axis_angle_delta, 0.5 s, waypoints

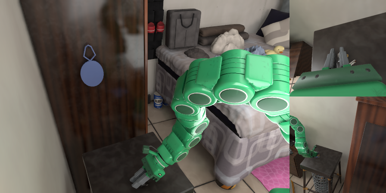R 628 25 770, 56 57 -60, 71 -71 -1, 16. Camera 361 502 1509, 36 -77 -52, -91 -41 -1

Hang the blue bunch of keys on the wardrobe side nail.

position: 0.1 -0.1 -1.5; rotation: -0.60 -0.45 -0.66 0.1
